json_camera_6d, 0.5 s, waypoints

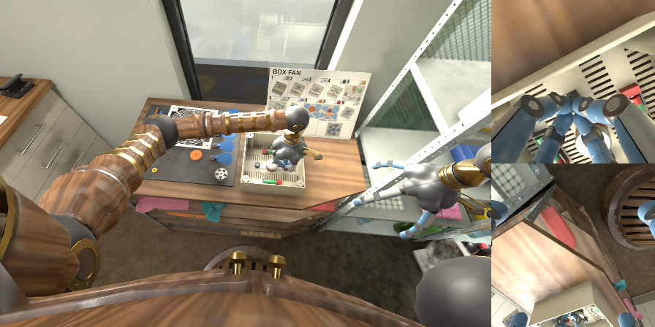R 448 107 637, -14 40 91, -98 8 -18, 195, tips 0 -110 179, 109 0 179, 0 109 179, -109 0 179. L 178 1 885, 8 50 86, 20 84 -50, 5, tips 0 12 179, 13 0 179, 0 -13 179, -13 0 180. Base. Head 6 60. Camera 820, 0 -50 -87
{"right": {"position": [0.448, 0.107, 0.637], "rotation": [0.145, 0.913, -0.382, -0.980, 0.080, -0.182], "gripper": 0.195, "thumb": [0.000, -0.110, 0.179], "index": [0.109, 0.000, 0.179], "middle": [0.000, 0.109, 0.179], "ring": [-0.109, 0.000, 0.179]}, "left": {"position": [0.178, 0.001, 0.885], "rotation": [0.977, -0.208, 0.035, 0.197, 0.842, -0.502], "gripper": 0.005, "thumb": [0.000, 0.012, 0.179], "index": [0.013, 0.000, 0.179], "middle": [0.000, -0.013, 0.179], "ring": [-0.013, 0.000, 0.180]}, "base": [0.000, 0.000, 0.000], "head": [0.098, 1.050]}

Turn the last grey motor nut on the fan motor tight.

{"right": {"position": [0.448, 0.108, 0.637], "rotation": [0.146, 0.913, -0.382, -0.980, 0.081, -0.181], "gripper": 0.195, "thumb": [0.000, -0.110, 0.179], "index": [0.109, 0.000, 0.179], "middle": [0.000, 0.109, 0.179], "ring": [-0.109, 0.000, 0.179]}, "left": {"position": [0.178, 0.008, 0.896], "rotation": [0.982, 0.116, -0.151, -0.175, 0.860, -0.479], "gripper": 0.004, "thumb": [0.000, 0.011, 0.178], "index": [0.012, 0.000, 0.179], "middle": [0.000, -0.012, 0.179], "ring": [-0.012, 0.000, 0.178]}, "base": [0.000, 0.000, 0.000], "head": [0.096, 1.050]}
